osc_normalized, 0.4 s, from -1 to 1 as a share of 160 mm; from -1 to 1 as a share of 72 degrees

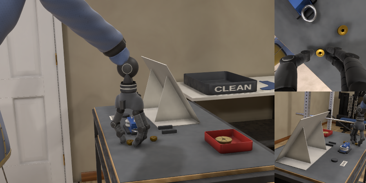R 693 -86 40, -1 -1 -100, 86 -51 0, 37, tips 0 -30 177, 15 29 178, -15 29 178. Camera 721 -1333 464, 0 98 -20, 100 -1 -3

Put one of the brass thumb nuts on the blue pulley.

[0.000, 0.000, 0.000, 0.000, 0.000, 0.000, 0.73, 0.000, 0.032, 0.000, 0.000, -0.036, 0.000, 0.000, -0.030, 0.000]
